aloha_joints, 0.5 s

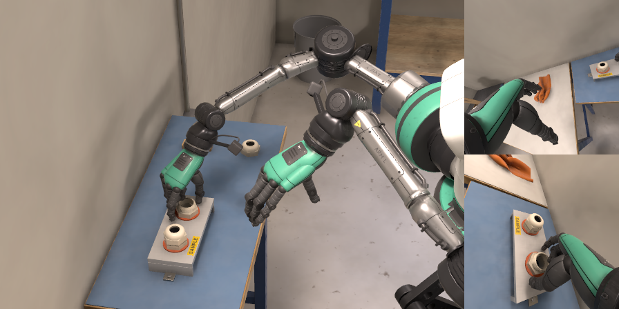R joints -48 115 43 86 119 -39 -23, 592 -369 55, -1 1 -100, 88 47 0, 44, tips 15 8 124, 16 90 125, 6 43 74, -10 40 66, -21 39 59. L joints 130 23 -80 94 84 -98 70, 489 -1 343, 0 0 -100, -100 0 0, 96, tips 15 12 123, 21 -106 124, 4 -106 125, -13 -107 122, -28 -104 102. Torso joints 209. Camera 844 956 1243, -21 -76 -61, -96 29 -3
[2.266, 0.405, -1.388, 1.639, 1.471, -1.713, 1.217, 1.00, 0.015, 0.012, 0.123, 0.021, -0.106, 0.124, 0.004, -0.106, 0.125, -0.013, -0.107, 0.122, -0.028, -0.104, 0.102, -0.840, 2.012, 0.754, 1.492, 2.082, -0.689, -0.394, 0.45, 0.015, 0.008, 0.124, 0.016, 0.090, 0.125, 0.006, 0.043, 0.074, -0.010, 0.040, 0.066, -0.021, 0.039, 0.059, 0.209]

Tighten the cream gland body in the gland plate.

[2.266, 0.405, -1.387, 1.639, 1.472, -1.714, 1.217, 1.00, 0.015, 0.012, 0.123, 0.021, -0.106, 0.124, 0.004, -0.106, 0.125, -0.013, -0.107, 0.122, -0.028, -0.104, 0.102, -0.818, 2.012, 0.729, 1.514, 2.044, -0.667, -0.329, 0.42, 0.015, 0.010, 0.124, 0.015, 0.083, 0.125, 0.006, 0.044, 0.074, -0.010, 0.040, 0.066, -0.022, 0.040, 0.059, 0.209]
